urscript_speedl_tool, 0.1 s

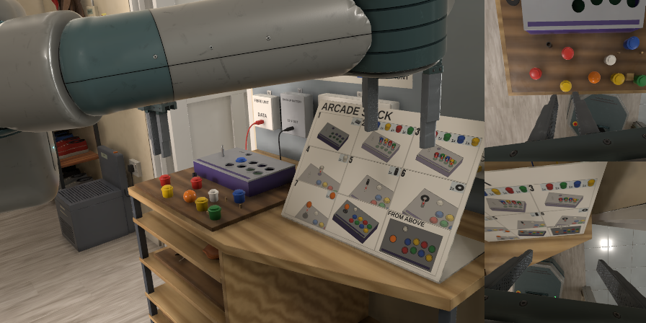R 250 224 794, 0 100 0, 41 0 -91, 128. L -248 353 1234, 0 100 0, 70 0 -72, 30. Base. Camera 496, -2 31 95, 100 8 0

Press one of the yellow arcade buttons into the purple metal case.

speedl(in_tool([0.000, 0.000, 0.000, 0.00, 0.00, 0.00]), a=5) # right
rq_move(0) # right
speedl(in_tool([0.000, 0.000, 0.000, 0.00, 0.00, 0.00]), a=5) # left
rq_move(196) # left
set_base([0.000, 0.000, 0.00])
